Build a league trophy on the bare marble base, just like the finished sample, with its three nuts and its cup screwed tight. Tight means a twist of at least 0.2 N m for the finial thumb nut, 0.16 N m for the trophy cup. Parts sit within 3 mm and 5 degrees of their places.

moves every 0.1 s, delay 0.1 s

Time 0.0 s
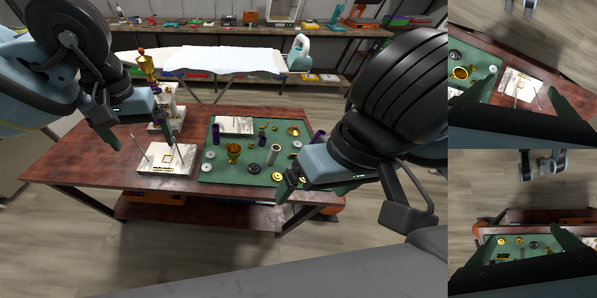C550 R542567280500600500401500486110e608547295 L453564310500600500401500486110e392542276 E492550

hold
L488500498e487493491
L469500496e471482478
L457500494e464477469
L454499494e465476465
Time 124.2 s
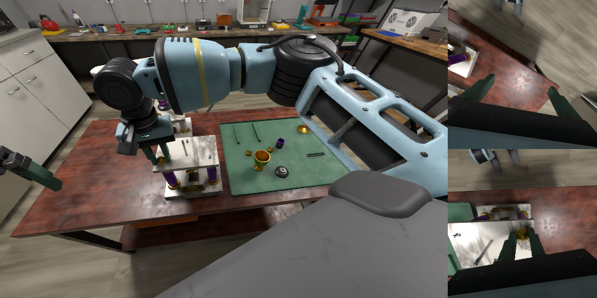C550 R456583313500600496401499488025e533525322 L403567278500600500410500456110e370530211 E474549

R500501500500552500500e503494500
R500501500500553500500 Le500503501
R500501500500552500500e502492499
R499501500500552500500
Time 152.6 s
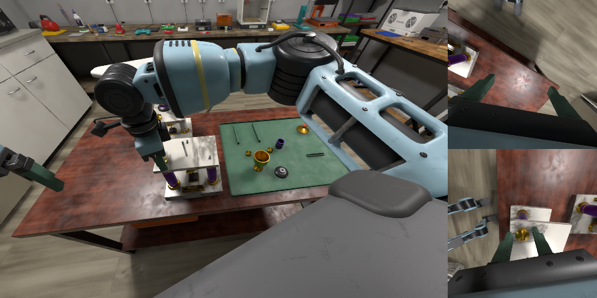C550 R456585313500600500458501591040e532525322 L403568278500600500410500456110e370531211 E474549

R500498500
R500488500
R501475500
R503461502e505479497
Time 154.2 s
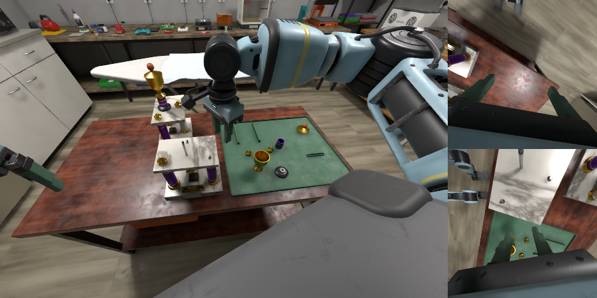C550 R504581335500600499434500576040e580526326 L403568278500600500410500456110e370531211 E474549

R544520520500493500500e538510491
R543519521500493500500e536508489
R543518520501492500500e533509488
R544519520500492499500
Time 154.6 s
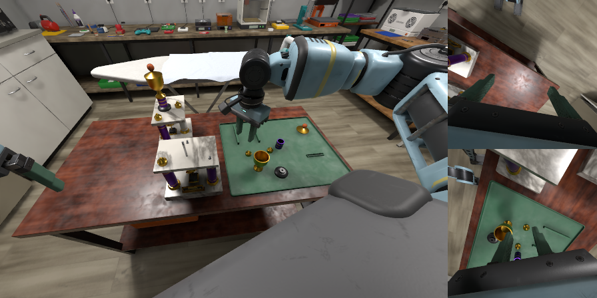C550 R523590344500600500426500567040e596531322 L403568278500600500410500456110e370531211 E474549

R543519520500493499500
R543520520500493500500
R543520521501493500500
R538526518500494500500
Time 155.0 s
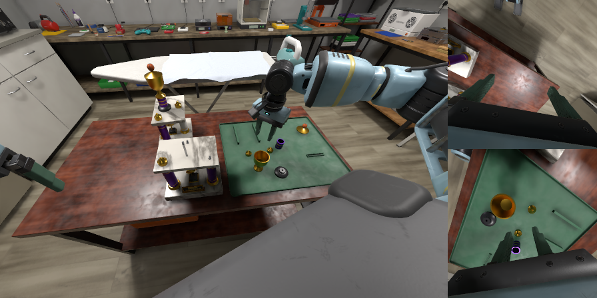C550 R542598353500600500419500559040e608536316 L403568278500600500410500456110e370531211 E474549

R531532515500495500500
R519533509500497500500e506507496
R508528503501498499500
R501516501
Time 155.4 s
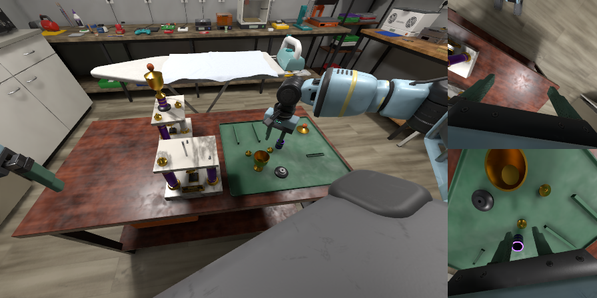C550 R551612357500600500416500554040e611539314 L403568278500600500410500456110e370531211 E474549

R499505500500500500500
hold
hold
R501512499
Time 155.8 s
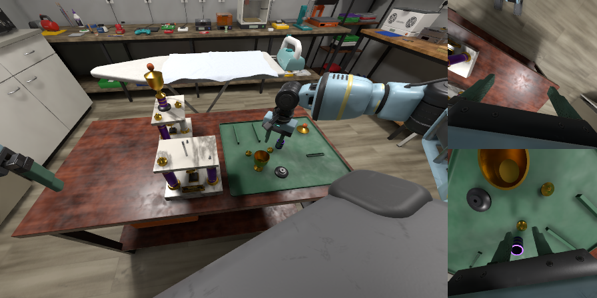C550 R551613357500600500416500554040e611540314 L403568278500600500410500456110e370531211 E474549

R501523499501501500500
R501527500
R500523500
R500514500
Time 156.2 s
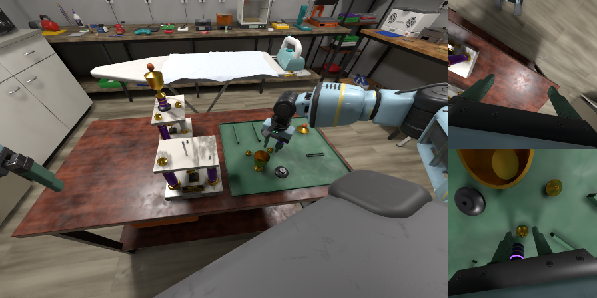C550 R551623357500600500416500555040e610543314 L403568278500600500410500456110e370531211 E474549

hold
hold
hold
R500500500500500500480
hold
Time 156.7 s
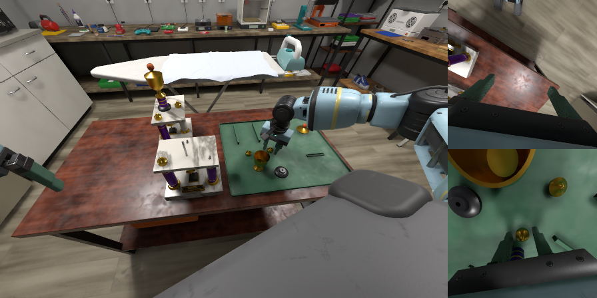C550 R551624357500600501416500555036e610544314 L403568278500600500410500456110e370531211 E474549

hold
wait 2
R500500500500500500494
R500493500
R500481500
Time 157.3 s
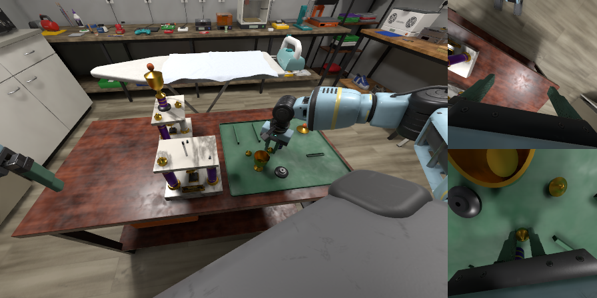C550 R551624357500600500416500555025e610543314 L403568278500600500410500456110e370531211 E474549

R500468500e505487497
R500457500e505484497
R497451499499499500500e503484498
R492450498499498500500e500486500
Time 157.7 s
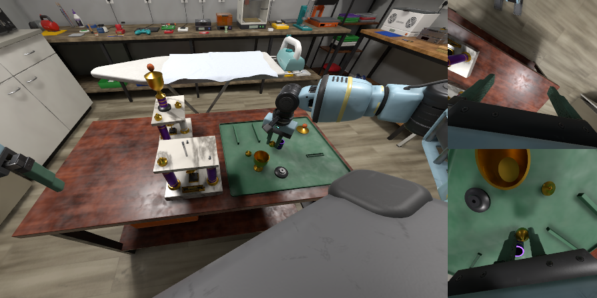C550 R551609357500600501416500555025e612538313 L403568278500600500410500456110e370531211 E474549

R483455495500496500500e494486504
R471464491500492500500
R461473489500489500500
R455483487499487500500
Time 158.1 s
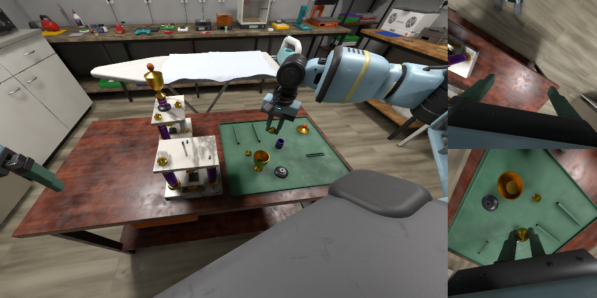C550 R541591354500600501412499547025e606532317 L403568278500600500410500456110e370531211 E474549

R452488486499487500500
R452489486500487500500e465491516
R452489486500486500500e463490515
R452489486500486500500e462492512
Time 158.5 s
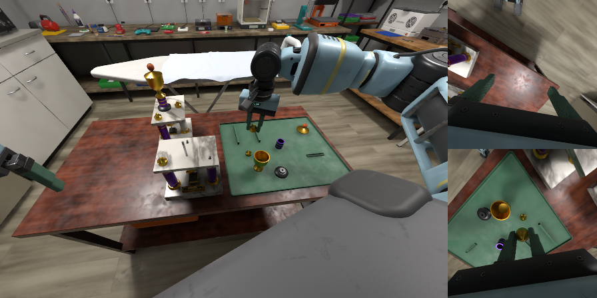C550 R521585348500600500404500528025e591529324 L403568278500600500410500456110e370531211 E474549

R452490486500487500500e461491510
R452489486500487501500
R452488485500486501500
R452489485500486500500
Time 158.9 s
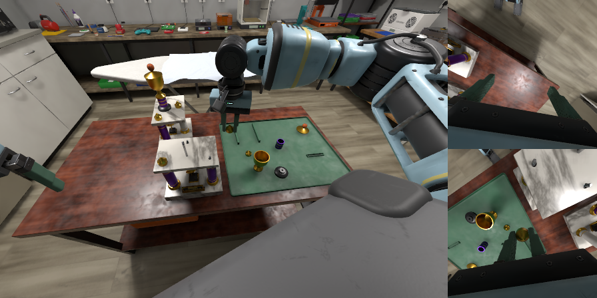C550 R500580342500600500400500508025e573526327 L403568278500600500410500456110e370531211 E474549

R452489486500487500500
R452489486500487500500e454493498
R458491487500488500500e459493496
R466492489500490501500e469494495
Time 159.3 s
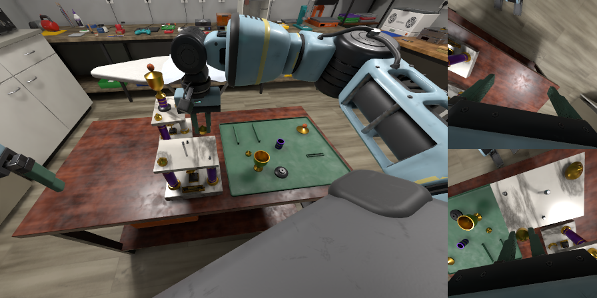C550 R479575335500600499401500487025e553523327 L403568278500600500410500456110e370531211 E474549

R478495493500493501500
R491498497
R498499500
hold
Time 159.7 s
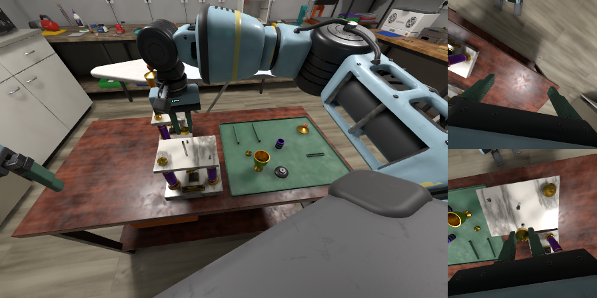C550 R471573333500600499402500479025e547522326 L403568278500600500410500456110e370531211 E474549

hold
R500511500
R500520500501500500500
R500521500
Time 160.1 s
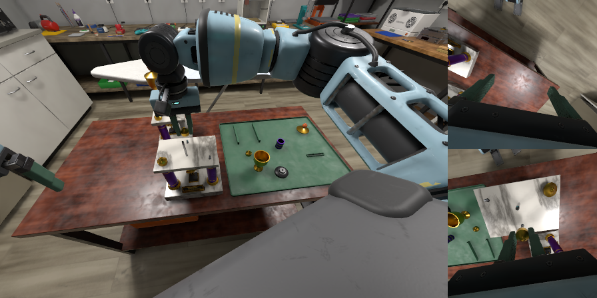C550 R471578333500600500402500479025e547524326 L403568278500600500410500456110e370531211 E474549

R500516500
R500513500
R500510500500504500500
R500506500500522500500
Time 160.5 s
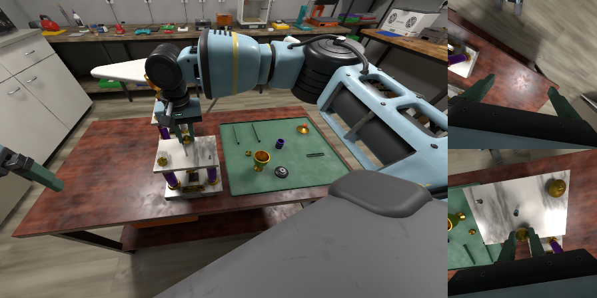C550 R471584333500600500402500481025e547528327 L403568278500600500410500456110e370531211 E474549

R500502500500541500500e500496500
R499502500500550500500
R499502500500552500500
R499502501500553501500e500495499
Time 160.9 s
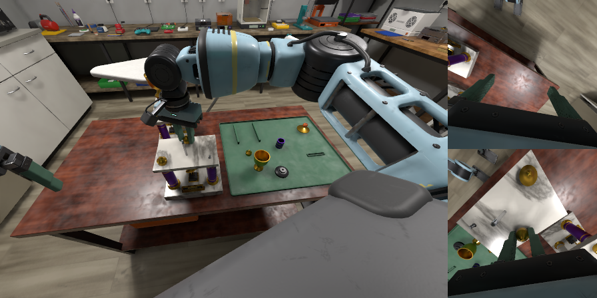C550 R471583333500600500412500548025e547526326 L403567278500600500410500456110e370531211 E474549

R499502501500553501500
R499502501500552501500
R499502501500548501500
R499502501500530500500
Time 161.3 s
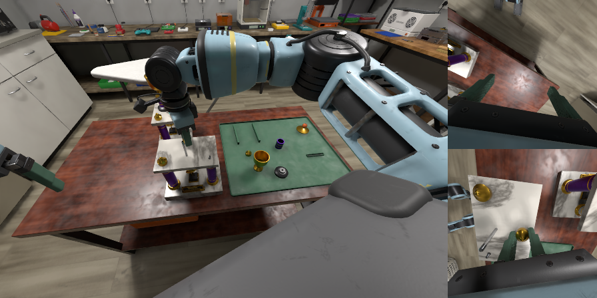C549 R471584333500600500470500595025e547525326 L403568278500600500410500456110e370531212 E474549

R499502501500511500500
hold
hold
R500502501500477500515e502500500
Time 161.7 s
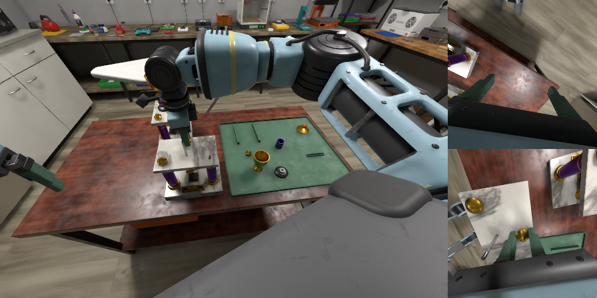C549 R471584333501600500480501598025e546525326 L403568278500600500410500456110e370531212 E474549

R500502501500454500509
R501502501500445500500e502503501
R501500500500444500500
R500499500500445500500
